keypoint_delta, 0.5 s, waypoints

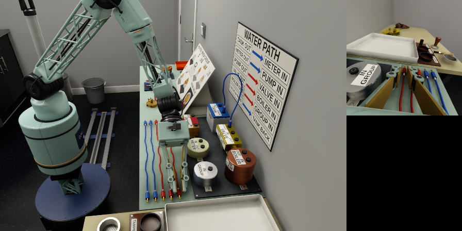R 19 675 568, 10 50 -86, -99 0 -12, 20. Camera 701, 0 55 84, 100 0 0

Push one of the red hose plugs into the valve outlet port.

R500497500480500498520500502
